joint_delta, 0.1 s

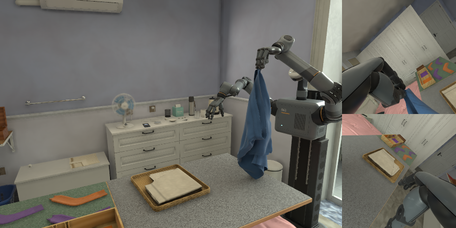R joints 32 124 -17 129 102 -53 41, 505 -337 1152, 0 0 -100, 100 0 0, 96, tips 17 -13 122, 29 106 124, 6 107 125, -18 107 121. L joints 112 48 -46 88 56 -97 54, 589 59 1501, 50 0 -87, -87 1 -50, 0, tips 16 -33 122, 23 -46 124, 6 -45 124, -13 -48 121. Torso joints 639. Base. Camera 1615 845 1541, -51 -83 -22, -85 53 -3

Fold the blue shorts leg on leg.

R501501499501501501500500 L501500500499500499500500t504469486i499518491m500509495r500500500
